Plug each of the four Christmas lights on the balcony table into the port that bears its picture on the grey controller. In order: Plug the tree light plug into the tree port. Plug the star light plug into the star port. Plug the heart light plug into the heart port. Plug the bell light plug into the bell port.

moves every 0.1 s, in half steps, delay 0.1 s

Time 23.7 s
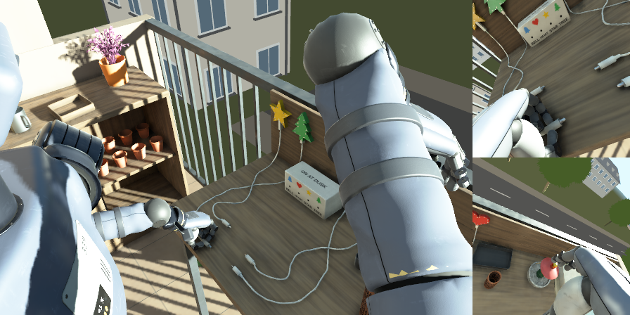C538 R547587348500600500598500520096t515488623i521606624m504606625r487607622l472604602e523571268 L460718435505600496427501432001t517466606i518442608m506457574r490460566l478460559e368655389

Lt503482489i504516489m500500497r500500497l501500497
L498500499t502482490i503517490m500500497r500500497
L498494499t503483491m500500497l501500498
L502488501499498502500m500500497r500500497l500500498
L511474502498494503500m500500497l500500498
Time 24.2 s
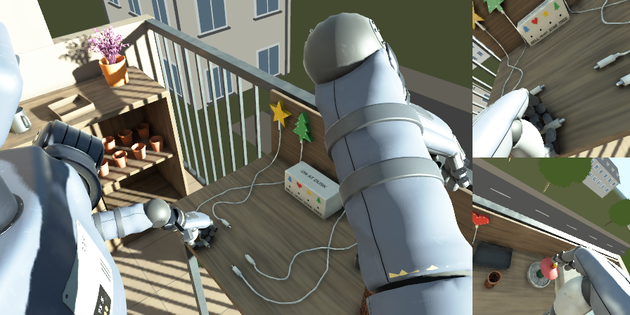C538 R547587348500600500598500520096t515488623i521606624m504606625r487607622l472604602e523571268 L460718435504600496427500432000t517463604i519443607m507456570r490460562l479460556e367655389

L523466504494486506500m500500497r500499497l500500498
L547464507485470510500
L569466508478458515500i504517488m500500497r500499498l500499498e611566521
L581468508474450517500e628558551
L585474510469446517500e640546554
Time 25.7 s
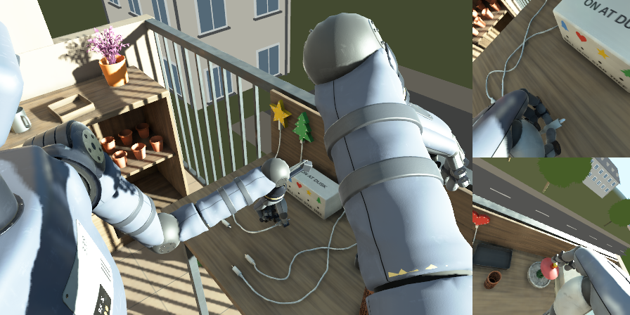C538 R547587348500600500598500520096t515488623i521606624m504606625r487607622l472604602e523571268 L519708438526590465546456423000t518463605i519443607m507455562r490458556l478458551e445668404

L519504499501486498500e516492505
hold
hold
hold
L518502513499500502500
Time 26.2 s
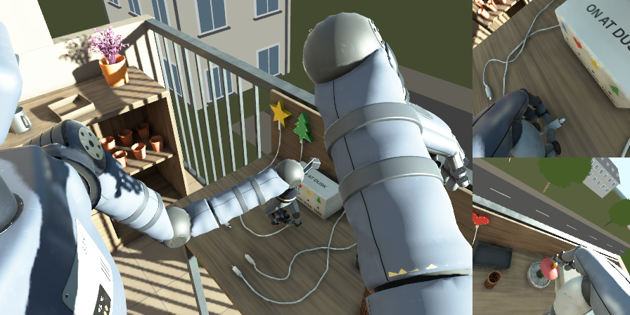C538 R547587348500600500598500520096t515488623i521606624m504606625r487607622l472604602e523571268 L525709439532590469555456429000t518463605i519443607m507455562r490458556l478458551e450665405

L537504528
L547506534
L547508534
L538504529500500500500
L529502522
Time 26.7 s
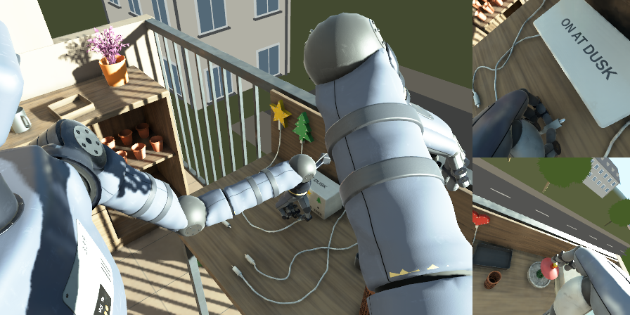C538 R547587348500600500598500520096t515488623i521606624m504606625r487607622l472604602e523571268 L535711446531590468556456429000t518463605i519443607m507455562r490458556l478458551e460659408

L523500516
L516500512
L513500510
L512500507
L510498506
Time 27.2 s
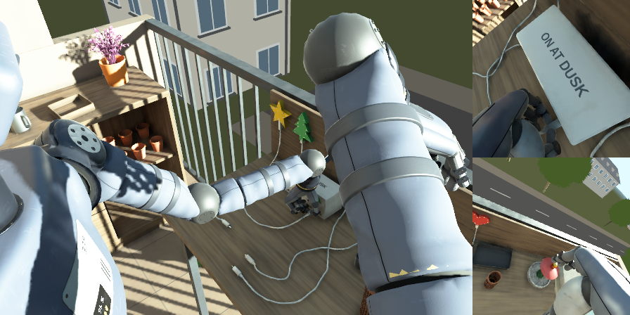C538 R547587348500600500598500520096t515488623i521606624m504606625r487607622l472604602e523571268 L541711450531590468556456430000t518463605i519443607m507455562r490458556l478458551e468652411

L510496506
L515496506
L518496508
L518496508t503484492i504518487r499499499
L518496508
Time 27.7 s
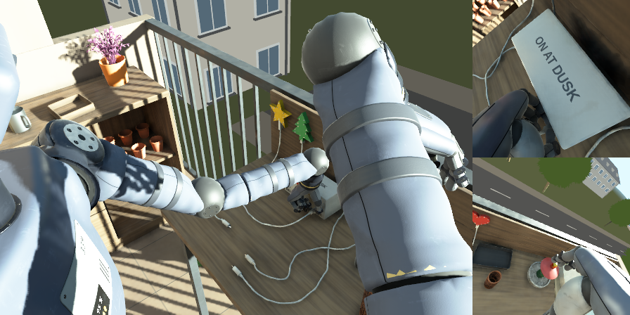C538 R546587348500600500598500520096t515488623i521606624m504606625r487607622l472604602e523571268 L543711451530590468556456430000t517463605i519443607m507455562r490458556l478458551e471650412

L515496506
L511496504
L506496501
L499498497
L496498495
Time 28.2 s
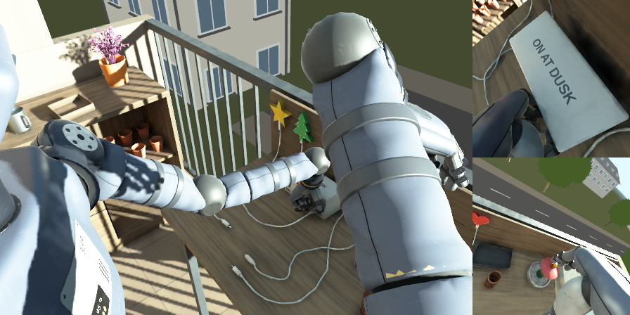C538 R546587348500600500598500520096t515488623i521606624m504606625r487607622l472604602e523571268 L543711452531590468556456430000t516463605i519443607m507455562r489457556l478458551e471649412

L494498494
hold
hold
hold
L499498497t502492496i502510494
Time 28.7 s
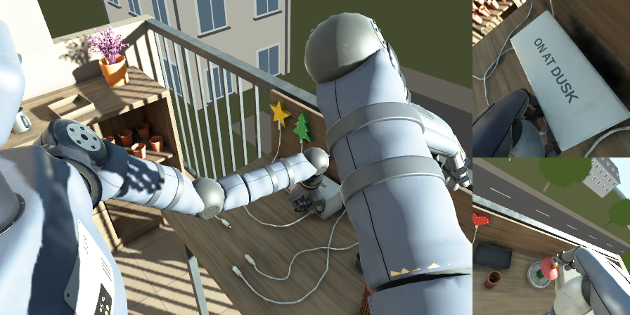C538 R547587348500600500598500520096t515488623i521606624m504606625r487607622l472604602e523571268 L543711452531590468556456429000t518463605i519443607m507455562r489457556l478458551e470650412

L501500498t499500500i500501500
Lt500502500i500499500
L500498500t500502500i500498500
L496494500t500502500i499498499
L489486498
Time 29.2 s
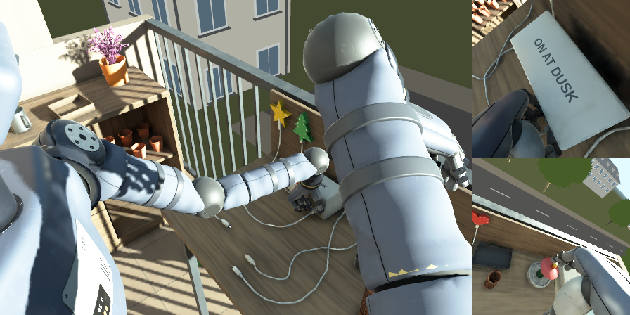C538 R547587348500600500598500520096t515488623i521606624m504606625r487607622l472604602e523571268 L543711452531590468556456430003t518466605i519441608m507455562r489457556l478458551e470650412

L478476494
L465466489t500502500i500496500m500501504r500501502l500501501
L451462481500504500500t500503500i500496500m500501506r500502506l500500503
L441462475503514502500t500503501r500501505l500501503
L431474483509532505500m500500506r500501503l501502506
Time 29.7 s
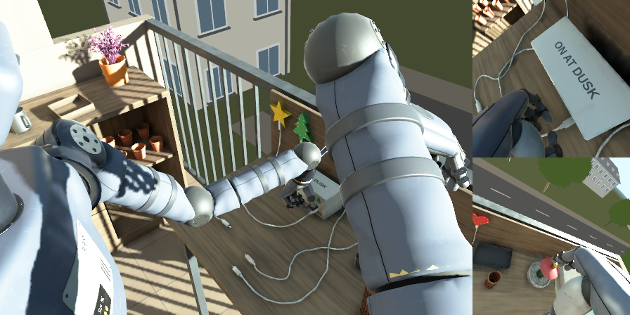C538 R547587348500600500598500520096t515488623i521606624m504606625r487607622l472604602e523571268 L535704449531590468555456429007t518468605i518437607m507456566r490458558l478459552e462657411

L427488494512548507500m500500506r500500502e414530524
L422498503515562506500m500501505l500500503
L421504509518570506500r500500502l501500502
L420504511521574503500r500500502
L419504508521574500500l501500501
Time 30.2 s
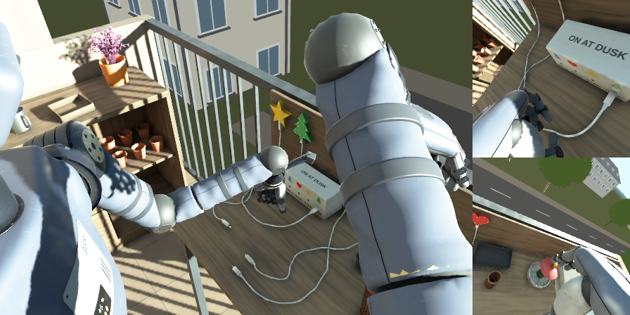C538 R547587348500600500598500520096t515488623i521606624m504606625r487607622l472604602e523571268 L514700448511595471516469406008t518470606i518436607m507457574r490459563l478460558e437665416

L417506507520572498500r500500502l500500501e358476540
L416506509520572493500
L416506509518572489500
L419506508516570488500r500501501
L426514508513558489500
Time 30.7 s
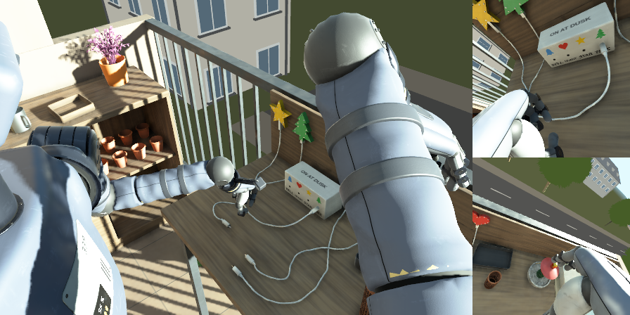C538 R547587348500600500598500520096t515488623i521606624m504606625r487607622l472604602e523571268 L491702451500599488449489415009t518470606i518436607m507457574r490459565l478461560e398656426

L439522506510542492500
L455530506506524494500
L469536505
L482532503500502500500
L490522501
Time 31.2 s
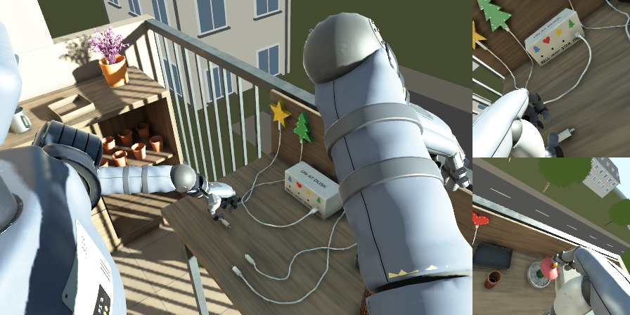C538 R547587348500600500598500520096t515488623i521606624m504606625r487607622l472604602e523571268 L476709453503600496423500437009t518470606i518436607m507457574r490460566l478461560e377644427

hold
L497502501
hold
hold
L501514498
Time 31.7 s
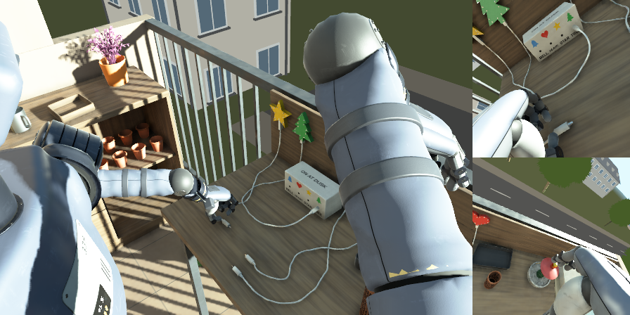C538 R547587348500600500598500520096t515488623i521606624m504606625r487607622l472604602e523571268 L475711453503600496422500437009t518470606i518436607m507457574r490460566l478461560e377644426

L501526498
L501528498
L500524500
L500518500
L500510500
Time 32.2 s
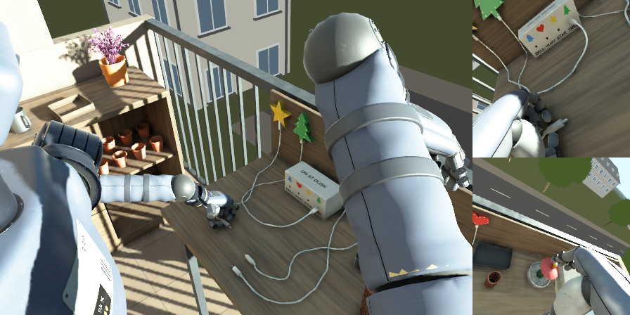C538 R547587348500600500598500520096t515488623i521606624m504606625r487607622l472604602e523571268 L475717453503600495422499437009t518470606i518436607m507457574r490460566l478461560e378647425

L500506500
Lt500496500i500503501
Lt500495500i500504501
hold
L498504499500500500500i500505500
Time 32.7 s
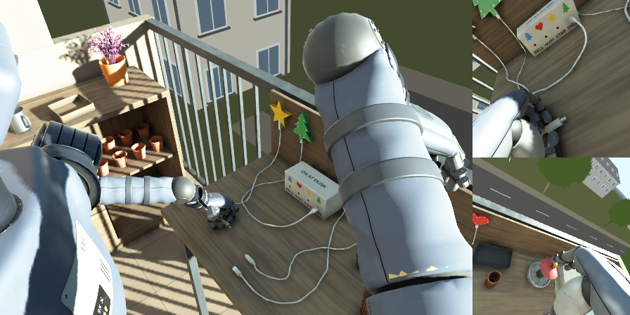C538 R547587348500600500598500520096t515488623i521606624m504606625r487607622l472604602e523571268 L475718453503600496422500437004t518466606i518439607m507457574r490460566l478461560e379648424

hold
Lt500499500i500504500
Lt501496497i501505497m500500499r500500499l501500499
Lt502488493i503512493m500500497r500500497l501500497
Lt503482489i504517489
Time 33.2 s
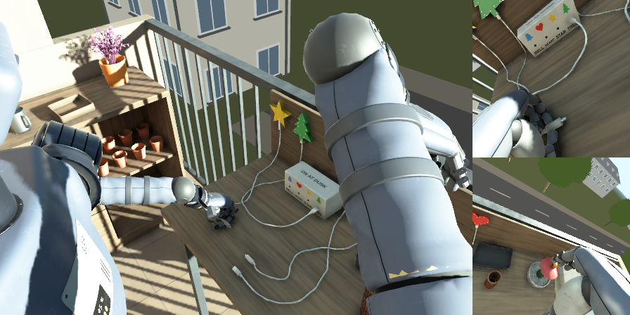C538 R547587348500600500598500520096t515488623i521606624m504606625r487607622l472604602e523571268 L475718453504600496422500437001t518465606i518442607m507457574r490460566l478461560e378648424

L498496499t502484490m500500497r500500497l501500497
L501486498t502482490i500517490m500500497r500500497l501500497
L509474501496494502500i503517490m500500497e506494513
L517466498492484507500m500500497r500500497l500500498e520504514
L533462499486468513500t503483490m500500497r500499497l500500498e549524512
